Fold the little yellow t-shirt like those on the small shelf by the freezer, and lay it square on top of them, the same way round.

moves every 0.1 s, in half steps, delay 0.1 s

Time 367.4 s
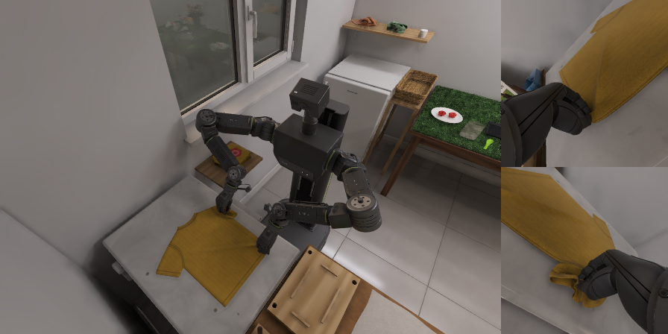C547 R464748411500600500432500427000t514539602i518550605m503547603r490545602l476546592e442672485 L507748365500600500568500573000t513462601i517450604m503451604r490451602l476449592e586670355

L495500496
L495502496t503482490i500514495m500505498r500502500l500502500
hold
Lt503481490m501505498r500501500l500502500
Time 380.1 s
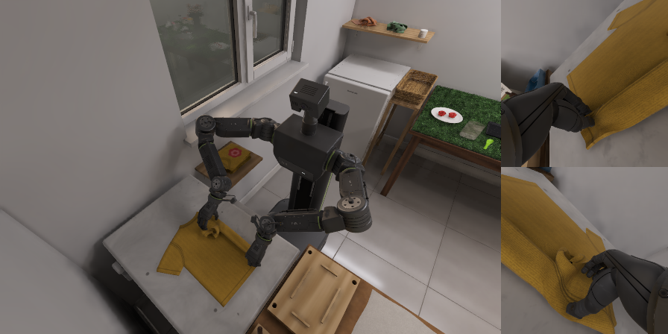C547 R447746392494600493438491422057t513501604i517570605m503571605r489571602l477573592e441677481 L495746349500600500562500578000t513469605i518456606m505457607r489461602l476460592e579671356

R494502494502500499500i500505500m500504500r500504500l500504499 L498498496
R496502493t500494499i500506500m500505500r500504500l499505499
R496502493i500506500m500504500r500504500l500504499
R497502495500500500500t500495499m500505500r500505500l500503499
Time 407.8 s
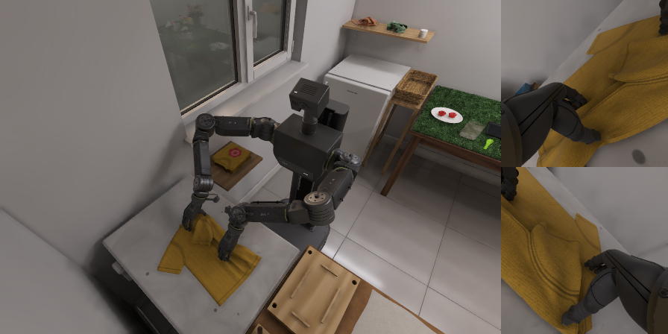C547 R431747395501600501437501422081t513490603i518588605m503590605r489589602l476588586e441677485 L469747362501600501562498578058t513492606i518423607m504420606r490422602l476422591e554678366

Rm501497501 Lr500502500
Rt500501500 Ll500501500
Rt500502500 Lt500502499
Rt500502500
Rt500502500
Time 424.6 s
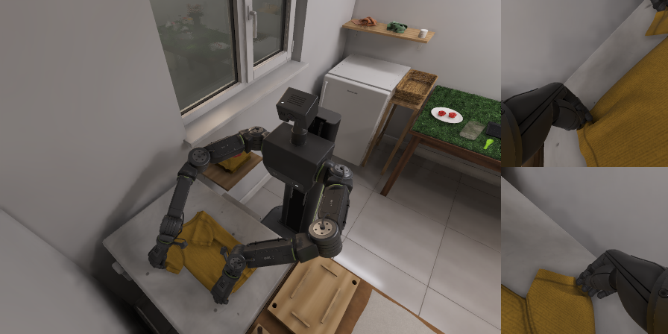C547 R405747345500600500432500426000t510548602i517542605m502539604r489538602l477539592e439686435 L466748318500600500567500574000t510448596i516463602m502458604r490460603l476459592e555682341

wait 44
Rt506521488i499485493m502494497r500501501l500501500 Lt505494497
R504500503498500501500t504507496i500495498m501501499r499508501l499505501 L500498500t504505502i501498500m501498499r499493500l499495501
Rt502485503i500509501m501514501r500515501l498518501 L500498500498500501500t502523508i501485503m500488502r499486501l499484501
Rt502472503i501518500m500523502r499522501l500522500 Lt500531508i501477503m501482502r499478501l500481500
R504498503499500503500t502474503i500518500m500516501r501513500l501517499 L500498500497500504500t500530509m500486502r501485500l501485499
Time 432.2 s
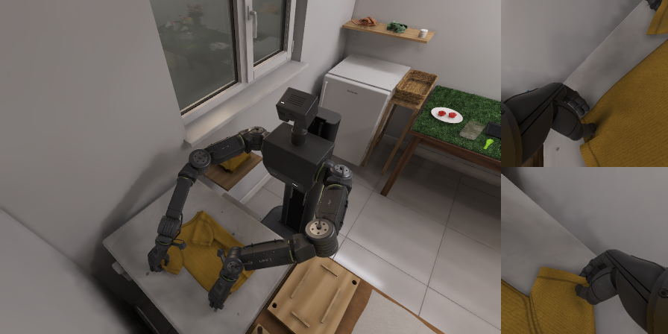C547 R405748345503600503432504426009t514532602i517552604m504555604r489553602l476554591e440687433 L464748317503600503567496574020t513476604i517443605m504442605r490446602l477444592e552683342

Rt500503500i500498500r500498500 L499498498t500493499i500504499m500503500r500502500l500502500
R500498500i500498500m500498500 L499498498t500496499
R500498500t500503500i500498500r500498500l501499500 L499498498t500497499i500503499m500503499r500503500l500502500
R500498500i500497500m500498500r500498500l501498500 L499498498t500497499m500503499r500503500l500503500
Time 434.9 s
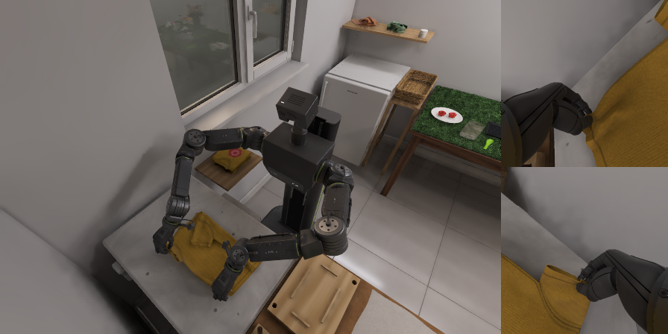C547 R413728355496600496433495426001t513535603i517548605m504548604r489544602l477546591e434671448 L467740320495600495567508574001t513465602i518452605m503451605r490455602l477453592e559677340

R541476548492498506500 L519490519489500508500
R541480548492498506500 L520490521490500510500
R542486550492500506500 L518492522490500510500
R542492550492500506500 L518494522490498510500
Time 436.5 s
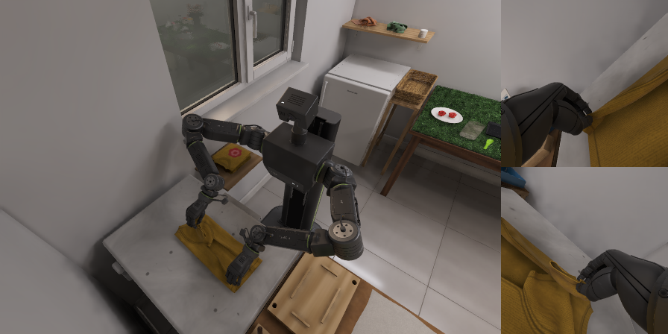C547 R437731382482596480436473428000t513535603i518548605m504548604r489543602l477545591e429670473 L476740330475593472562537569000t514464602i518452605m503451604r490455602l477453592e569679337

R523544526e494522497 L510514510496500505500
R518546522496500502500e495524491 L510514510496500505500
R516544517 L508514507
R513532511498500501500 L506510506
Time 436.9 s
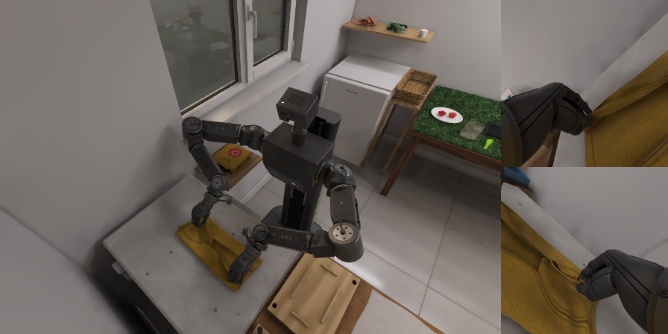C547 R440738386480595478437470429000t513535603i518548605m504548604r489543602l477545591e428674473 L478742332473591470561541568000t514464602i518452605m503451604r490455602l477453592e570681336

R508518507 L503504505498500501500
L502500504
hold
hold
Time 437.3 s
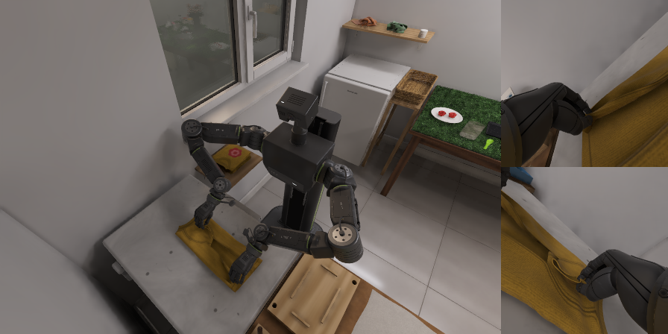C547 R441742387480595477437469429000t513535603i518548605m504548604r489543602l477545591e427676472 L478743333472591468560542568000t514464602i518452605m503451604r490455602l477453592e570682336

Rt500506498
Rt500500499i500500499m500502500r500505500l499505501 Lt500501500i500499500m500497500r500495501l499496501
R500500500t499488501i500509500m500510501r500512500l498513501 L502500499t499513502i500490501m500490501r500490501l499487501
Rt499480502i500515501m500515501r500516500l499518501 Lt499520503i500484501m500488501r500481500l500486501
Rt499481502i500515501r500517500 Lt499519502m500487501l501486500
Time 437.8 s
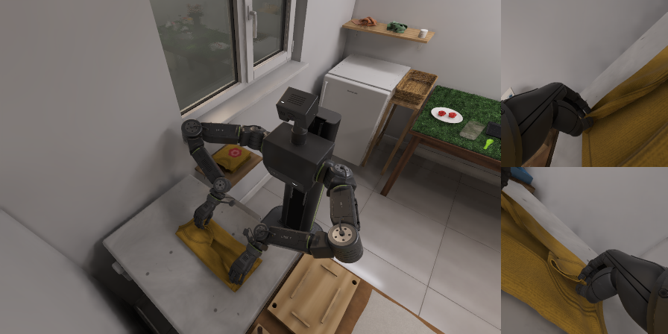C547 R441742387480595477437469429011t513529603i518553605m503554605r489551602l475554592e427676472 L478743332472591468560542568012t513471603i518447605m503445605r490449603l476446593e569682336

Ri500509500m500508500r500511500l501508499 Li500492500m500492500
Rt500495500l501505499 L501498502r500496500l501494499
Rl501503499 Ll500497499
hold
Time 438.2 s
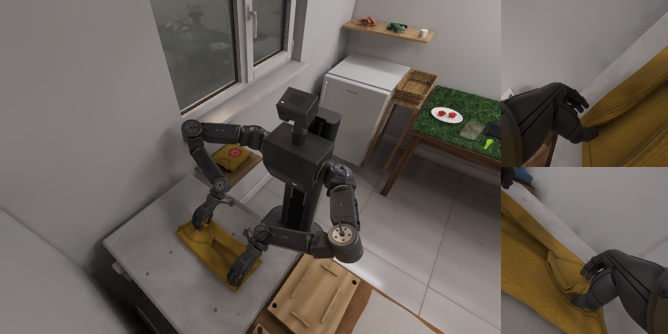C547 R441742387480595477437469429037t512514605i518565605m503564605r489565602l476566592e427676472 L478744332472591468560542568037t512486605i518436606m503435605r490435602l477434592e570683336

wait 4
R500498500
L502498499
hold
hold
L500498500
R502498499
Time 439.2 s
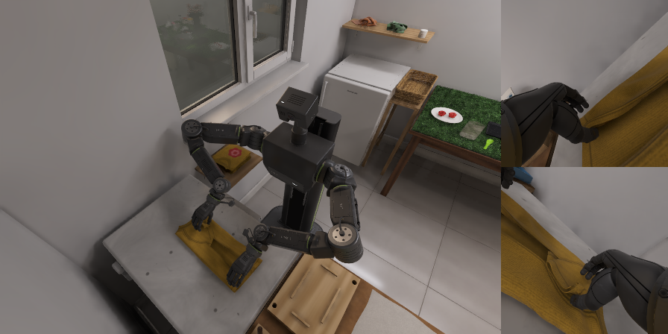C547 R441742387480595477437469429038t512514605i518565605m503565605r489565602l477566591e427676472 L478743332472591468560542568038t512486605i518436605m503435605r489435602l477433592e570683336

L500500500
hold
R500498500
L500498500
R500492500502500499500 L500492500502500499500
R500486500504500498500 L500484500505500497500
R499476498506500494500 L499476498506500494500
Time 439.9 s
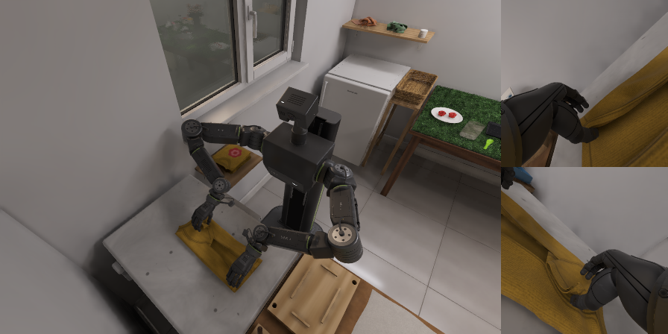C547 R441742387480595477437469429038t512514605i518565605m503565605r489565602l477566591e427676472 L478743332472591469560542568038t512486605i518436605m503435605r489435602l477433592e569683336

R499470498510500493500 L501470497509500491500
R499466498510500490500 L500466496510498490500e501464506
R499464498510500490500 L498464496510498490500e499462507
R498464496510500490500 L499462498511500492500
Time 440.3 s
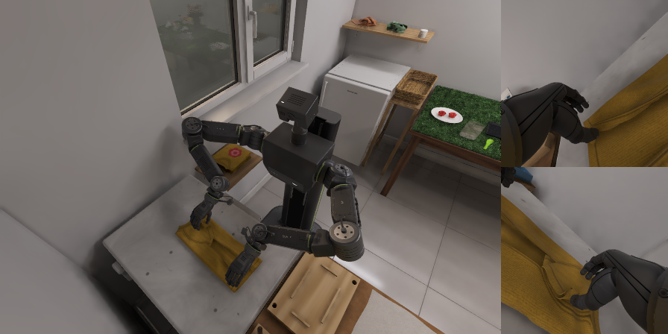C547 R440738386483597481436475428038t512514605i518565605m503565605r489565602l477566591e428673473 L478740331476593472562537570038t512486605i518436605m503435605r489435602l477433592e570679337

R498464496511500492500 L499464498511500492500
R501468497510500493500 L499468498511500492500
R501474497508500494500 L499472498508500494500
R502482499
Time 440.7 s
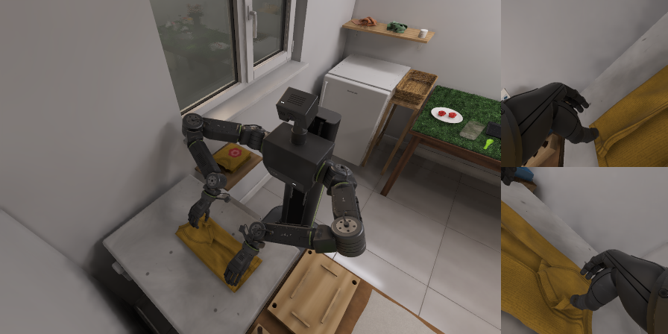C547 R440733386488598487435482426038t512514605i518565605m503565605r489565602l477567591e429669474 L477734331481596478563529572038t512486605i518436605m503435605r489435602l477433592e570674338

R502490499503500496500 L501490502
L501496502502500499500
hold
R501498502
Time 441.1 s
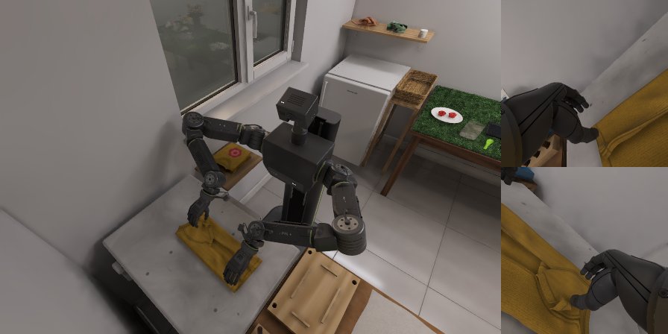C547 R440731386491599489434486426038t512514605i518565605m503565605r489565602l477567591e430668474 L477732331482596480564526572038t512486605i518436605m503435605r489435602l477433592e570672338

hold
L504498503500504500500t500498500i500501500r500504500l500504500
L507500505499512498500t501493499i500503499m500502499
L514502509499520498500t500497500i500503500m500502500r500502500l500502500
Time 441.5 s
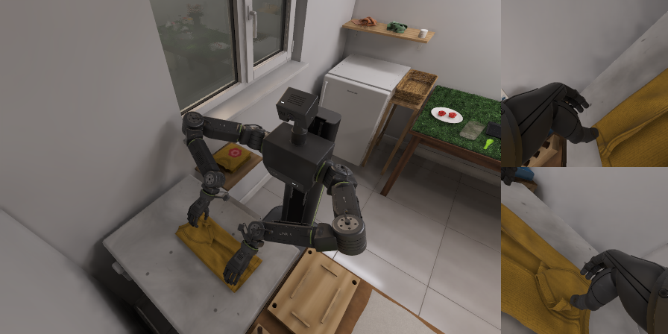C547 R440731386491599489434486426038t512514605i518565605m503565605r489565602l477567591e430668474 L477732331483597481565526572037t512485605i518436605m503435605r490437602l477435592e570672338

L517502511501526497500t500498500i500501500m500501500r500501500l500501500
L520504512501530497500t500495499i500503500m500502500e537494496
L521504514500534496500t500501500i500501500m500500501e535496497
L522504516500538496500t500496500i500503500m500501500e539496497
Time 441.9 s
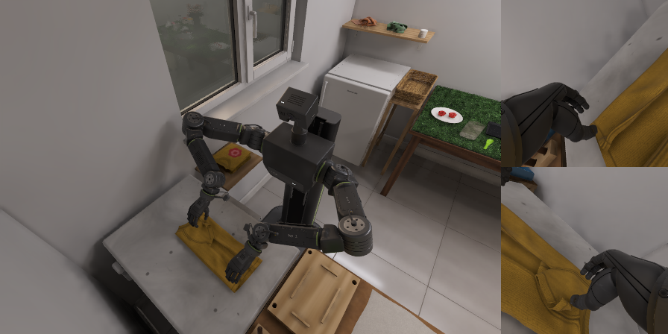C547 R440731386491599489434486426038t512514605i518565605m503565605r489565602l477567591e430668474 L479733333482597483574525562029t513480604i518439605m503437605r490439602l477437592e575672338

L525504516500542496500t500502501i500500501m500502500e542498498
L525506516502544495500i500499500e543494500
L527506517502546495500i500499500e538490503
L528506519502548495500
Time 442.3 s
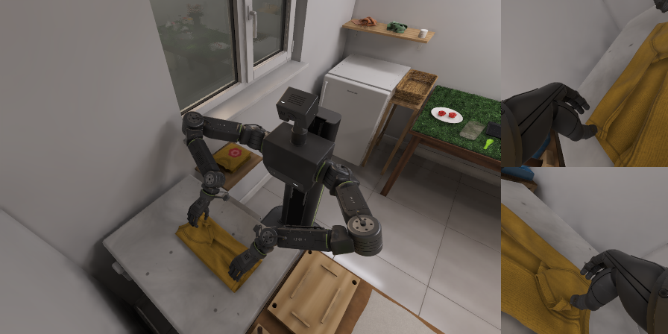C547 R440731386491599489434486426038t512514605i518565605m503565605r489565602l477567591e430667474 L483734335481597488587522544029t513481605i518439606m503439605r490439602l477437592e581672337

L528504519502550495500e536490504
L529506521502550495500e535498502
L529506521502552495500e530508500
L529506521502552495500e526518498
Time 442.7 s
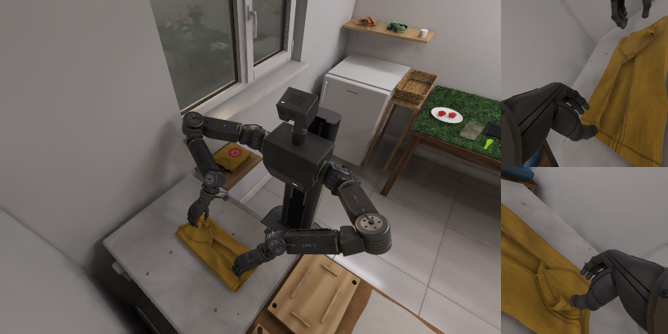C547 R440731386491599489434486426038t512514605i518565605m503565605r489565602l477567591e430668474 L487735338482598493596519519029t513481605i518439605m503439605r490439602l477437592e587670338

L526506520500552496500e525524496
L526506520500552496500
L526506520500552496500
L527506522502550495500
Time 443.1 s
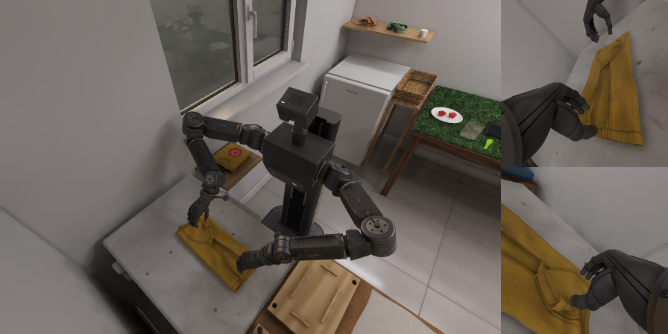C547 R440731386491599489434486426038t512514605i518565605m503565605r489565602l477567591e430668474 L492736341484599498598516491029t513481605i518439605m503439605r490439602l477437592e592673337

L525506521502548495500
L525504521502546495500
L524504519501544497500
L521504518501542497500
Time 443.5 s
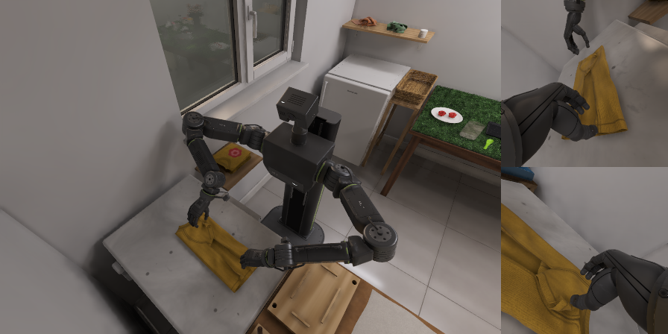C547 R440731386491599489434486426038t512514605i518565605m503565605r489565602l477567591e430668474 L496738344487599503593513466029t513481605i518439605m503439605r490439602l477437592e595680336

L520504516501538497500
L518504513500534496500
L516504512501530497500
L512502510501522497500e490504498
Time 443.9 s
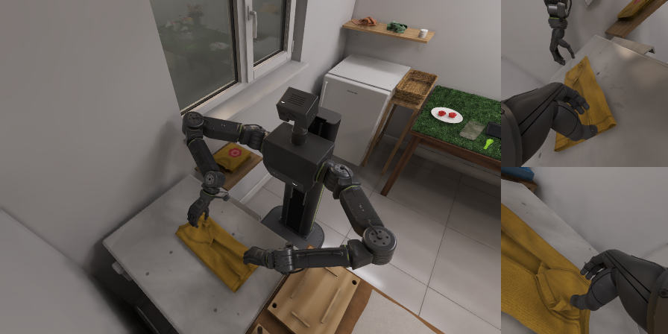C547 R440731386491599489434486426038t512514605i518565605m503565605r489565602l477567591e430668474 L499738347490599505585512448029t513481605i518439605m503439605r490439602l477437592e595685335

hold
hold
hold
hold
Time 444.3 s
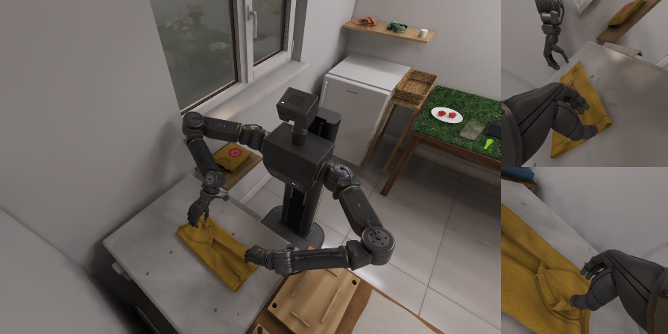C547 R440731386491599489434486426038t512514605i518565605m503565605r489565602l477567591e430668474 L500739347491599507580511442029t513481605i518439605m503439605r490439602l477437592e594685335

hold
R500498500499502498500e502494495
R501500497497508495500e502492492
R499500489492518486500
R498500483490530476500e503496480
R495500473485544467500e504496473
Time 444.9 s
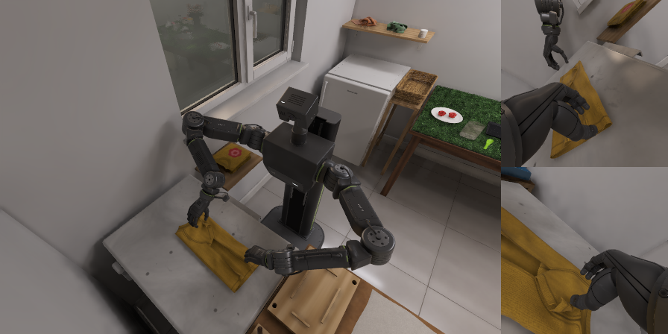C547 R440731385493599488431487429038t512514605i518565605m503565605r489565602l477567591e430667473 L500739347491599506580511442029t513481605i518439605m503439605r490439602l477437592e594685335

R491500466480558458500e506494465
R489500458475572452500e507496458
R490498451470584443500e508500451
R489496445467596438500e510496447
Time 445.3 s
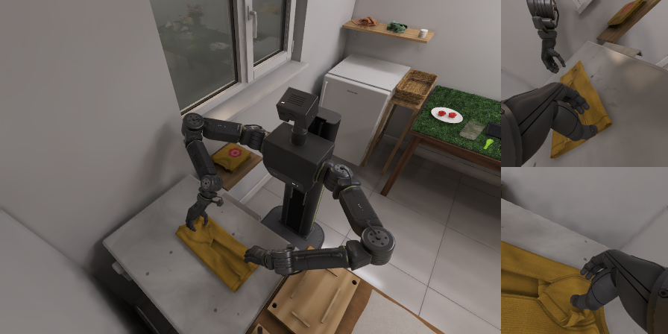C547 R439731380509597478412497452038t512514605i518565605m503565605r489565602l477567591e431666469 L500739347491599506581511442029t513481605i518439605m503439605r490439602l477437592e594685335

R488494439463608431500e512500442
R488492434460620429500e516498437
R488494431458630425500e520502431
R490494430460640424500e522506427
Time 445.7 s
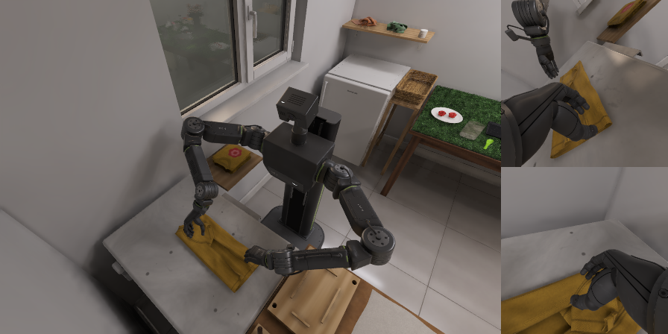C547 R437730369522584451404527503038t512514605i518565605m503565605r489565602l477567591e432666460 L500739347491599506581511442029t513481605i518439605m503439605r490439602l477437592e594685335

R496494432460648421500e526508425
R502496436461654419500e528512424
R510498438466658419500e532512424
R520500444469660417500e533516426
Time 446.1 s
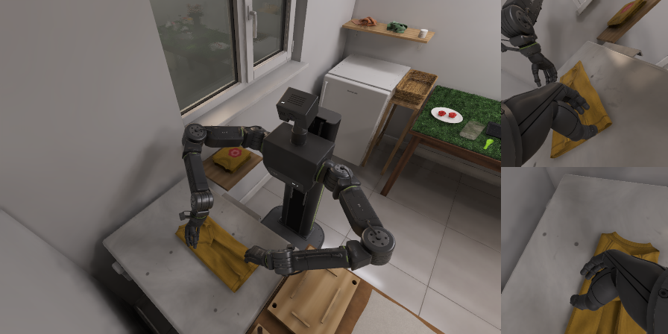C547 R435729357502564423449567554038t512514605i518565605m503565605r489565602l477567591e436667449 L500739347491599506581511442029t513481605i518439605m503439605r490439602l477437592e594685335

R532502449476660417500e536518427
R545502453481660417500e538518430
R558502456488656418500
R568500457494650420500
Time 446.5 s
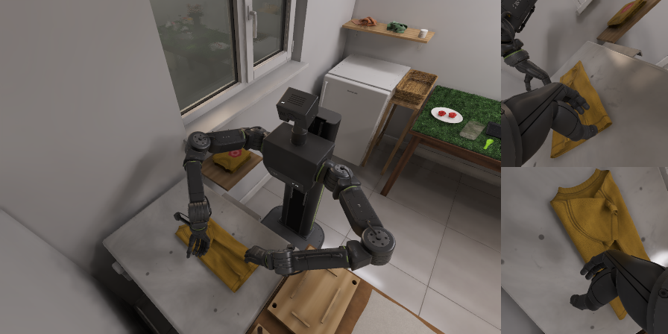C547 R438729348462560430535580549038t512514605i518565605m503565605r489565602l477567591e441669437 L500739347491599506581511442029t513481605i518439605m503439605r490439602l477437592e594685335

R575498458501642420500
R580496460506632422500
R581492461510620425500
R581488464513608430500
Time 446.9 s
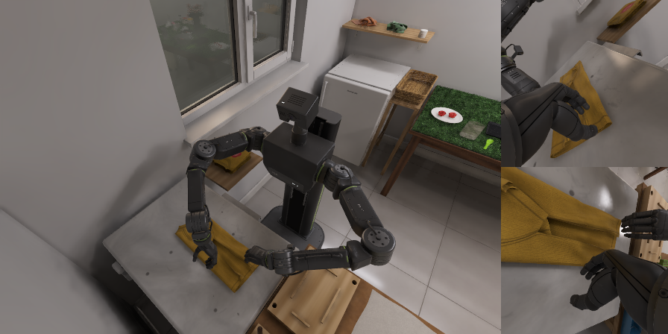C547 R448730342450580467585552496038t512514605i518565605m503565605r489565602l477567591e447672428 L500739347491599506581511442029t513481605i518439605m503439605r490439602l477437592e594685335

R575484467514596436500
R568484471516582444500
R558482473513568452500
R546484480513554461500
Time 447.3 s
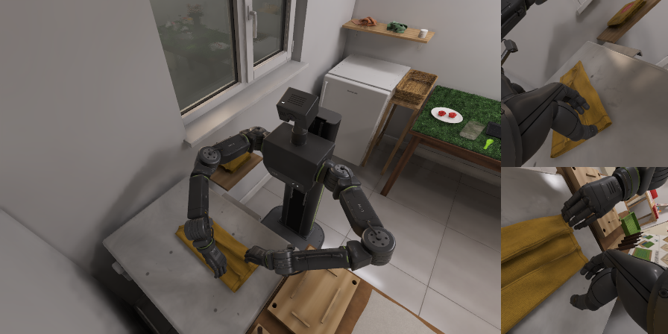C547 R461729337472596496584522450038t512514605i518565605m503565605r489565602l477567591e452675422 L500739347491599507581511442029t513481605i518439605m503439605r490439602l477437592e594685335

R535488486509538470500
R521492493506524481500
R512494498503512489500
hold
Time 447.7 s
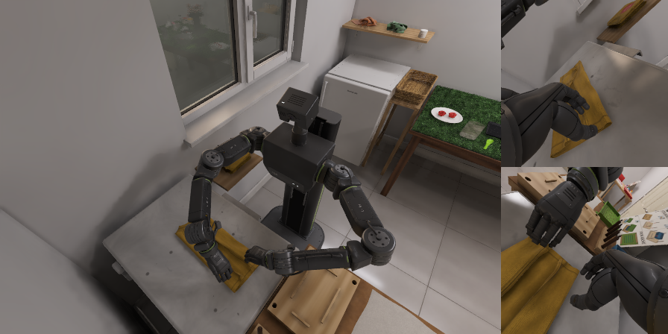C547 R468727334491599507572512431038t512514605i518565605m503565605r489565602l477567591e455676419 L500739347491599507581511442029t513481605i518439605m503439605r490439602l477437592e594685335

hold
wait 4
R498500505
hold
hold
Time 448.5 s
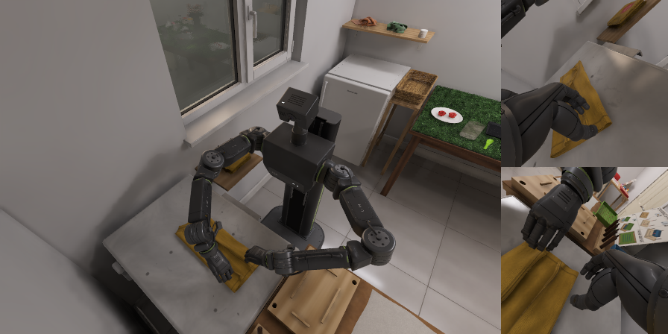C547 R469727333493599508571511430038t512514605i518565605m503565605r489565602l477567591e455676419 L500739347491599507581511442029t513481605i518439605m503439605r490439602l477437592e594685335

hold
hold
R504504500t500502500r500497500l500497500 L500500504t500501500m500499500
R510512497t501506500i500497500m500498500 L500502504
R516522492497500499500t500503500i500498500 L500504504
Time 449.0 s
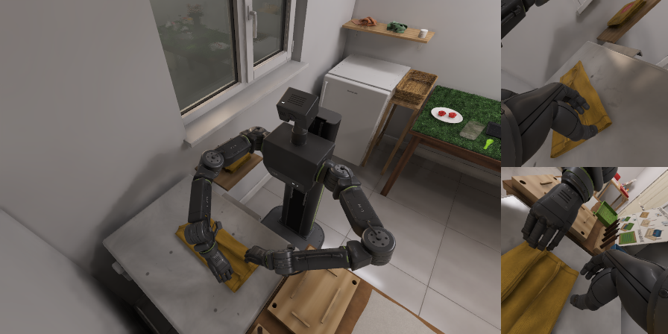C547 R469727333493599508571511430037t512515605i518565605m503565605r489563602l477565591e455676419 L500739347491599507580511442030t513482605i518439605m503439605r490439602l477437592e594685335

R519528490t500503500m500499500 L499506503
R523534488t500507499i500497500m500497500 L499508503499500498500
R526538486t500501500i500499500m500499500 L499508503
R528540485499500498500t500498500i500499500m500499500 L499508503
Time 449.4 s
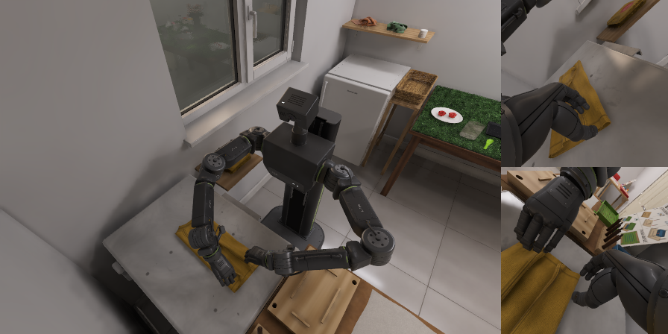C547 R472732331493600507571510430028t513521604i518561605m503562605r489562602l477564591e457679417 L500740347491599506581511442031t513482605i518439605m503439605r490439602l477437592e594685335

R527540483 L499508503
R526538486 L498508505
R525534487497500499500 L498508505
R521530489 L498506505
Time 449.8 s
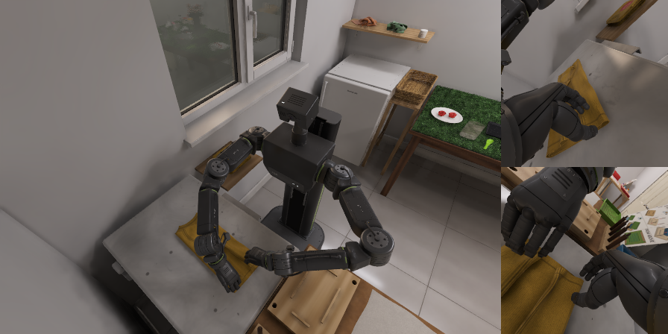C547 R476738328494600507571509430031t513518604i518561605m503562605r489562602l477564591e460683414 L500741347492599506581510442031t513482605i518439605m503439605r490439602l477437592e593686335

R518526491 L499504503
R513522495e513528491 L499506503
R506516499e505530497 L499510503
R501514502 L499514503
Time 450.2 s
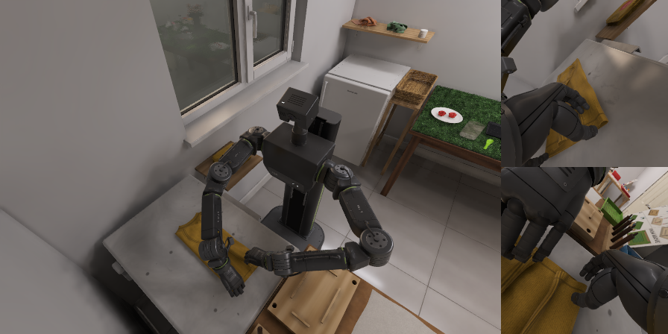C547 R479742326494600506571508430031t513518604i518561605m503562605r489562602l477564591e463687412 L500743348492599506581510442031t513482605i518439605m503439605r490439602l477437592e593686335

R499516503 L499516503
R500518504499502498500 L499518503
R502520504 L502518504
R500518504e499522498 L502516504
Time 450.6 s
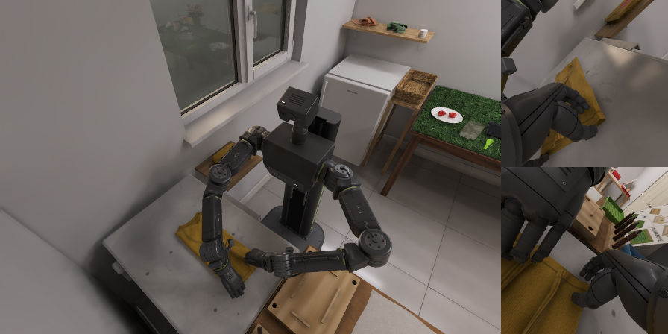C547 R479745326494600506570508430031t513518604i518561605m503562605r489562602l477564591e463690412 L500745348492599506581510442031t513482605i518439605m503439605r490439602l477437592e592687335

R500514504e504524498 L502514504e497512499
R500508504 L499510503e493504499
Le493498499
R500502504
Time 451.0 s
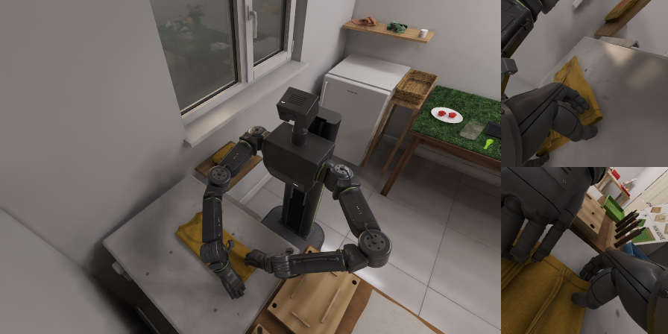C547 R479747326495600506570508429031t513518604i518561605m503562605r489562602l477564591e462693412 L500747348492599506581510442031t513482605i518439605m503438605r490439602l477437592e592689335

hold
Rm500499500
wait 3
Rt500502500i500498500m500498500r500498500l500498500 Lt500498500i500502500m500502500r500502500l500502500
Rt500504500m500499500r500494500l500494500 L499502503t500495499i500503500m500501500r500506500l500506500
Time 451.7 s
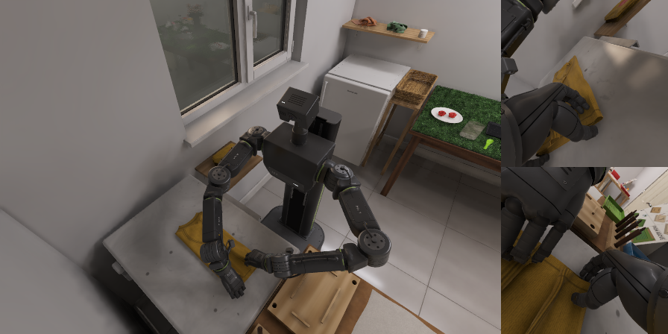C547 R479747326495600506570508429031t512518604i518561605m504561605r489562602l477564591e462693412 L500747348492600506581510442031t513482605i518439605m503439605r490439602l477437592e592688335

R497502504t501508498i500496499m500498499e502512499 Lt500490498i500505499m500502499e497506499
Rt501512497i500493499m500497499r500495500l500495500 L498502505t501487497i500506498m500503499
R497502506t501511497m500497499 L497502506t501489498i500505499r500502500l500502500
R497500506r500498500 Li500504499m500502500r500502500l500502500
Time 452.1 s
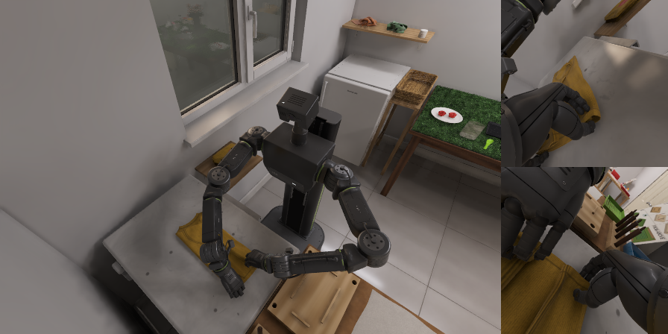C547 R479748326495600506570508429019t513525603i518557604m504558604r489556602l476557592e462694412 L500748348492599506581510442017t513472603i518445604m503441604r490445602l476443592e592688335

Ri500497500m500498500r500498500l500498500 L497500504t500496499m500502500r500502500
R498498505t500504500m500497500r500498500l500498500 L497500504t500497499i500503499m500503500r500503500l501503500
R497498506i500498500r500498500l501498500 L496500505
Rt500504500i500497499m500497500r500498500l501498500 Lt500498500i500503500
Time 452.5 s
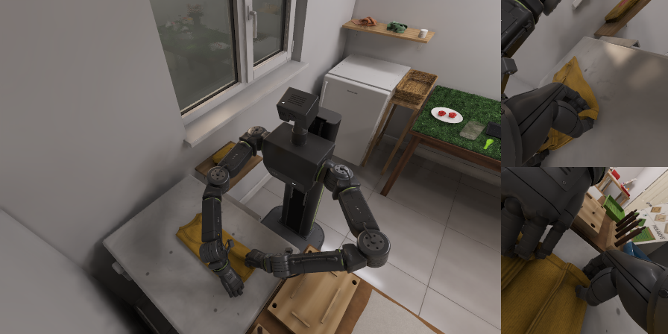C547 R479748327495600506570508429011t513531602i518553604m504555604r489553602l476555592e461694412 L499748348492599506581510442010t514468602i518447604m503444604r490447602l477446592e592688335

R497500506t500504499i500497499r500497500l500497500 Lt500498500l500501500
Rt500504499i500497499m500497500l500497500 L497500504t500497499i499503500m500501500r500501500
R498500505r500498500 L498500505t500496499m500502500r500502500l500502500
R498500505i500498500r500498500l500498500 L497500506i500503499
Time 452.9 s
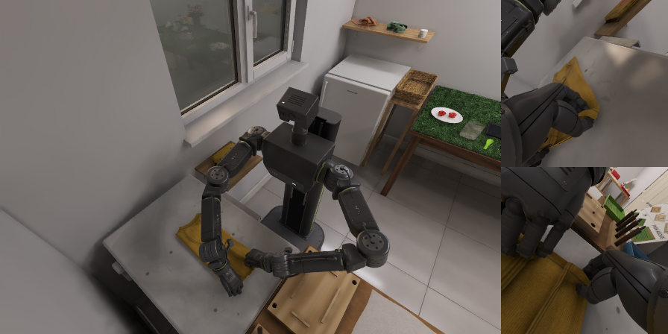C547 R478748327495600506570508429005t513534602i518550604m504552604r489550602l477552592e461694413 L499748348492599506581510442007t514467602i517449604m503446604r490449602l477447592e591688335

R496500505
Rt500503500m500498500 L496500505m500501500r500501500l500501500
R496500505i500498500r500499500l500499500 Lt500497499i500502500
Rr500499500l500499500
